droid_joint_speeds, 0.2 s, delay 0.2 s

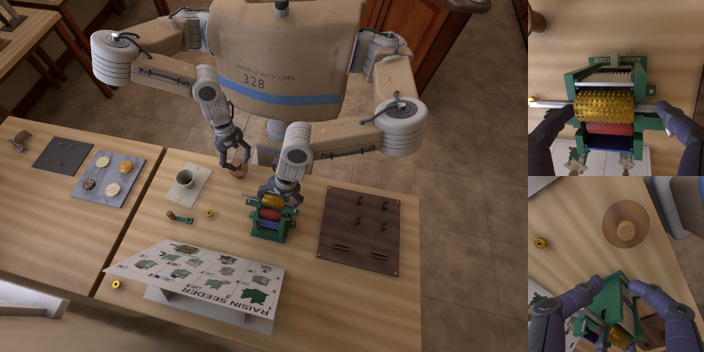R joints 114 12 -110 132 -57 -6 63, 287 -77 144, 15 21 -97, -82 58 0, 28, tips 0 -23 146, 0 22 146. L joints 104 11 -107 97 -66 11 89, 377 78 127, 0 -14 -99, -2 99 -14, 91, tips 0 54 146, 0 -54 147. Torso joints 576. Base. Camera 706 153 913, -45 -16 -88, -26 97 -4

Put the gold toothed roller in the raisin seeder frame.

[0.00, 0.00, 0.00, 0.00, 0.00, 0.00, 0.00, 0.78, 0.000, 0.000, 0.000, 0.000, 0.000, 0.000, -0.08, -0.01, -0.04, -0.03, 0.04, -0.07, -0.04, 0.40, 0.000, 0.000, 0.000, 0.000, 0.000, 0.000, 0.000, 0.000, 0.000, 0.00]
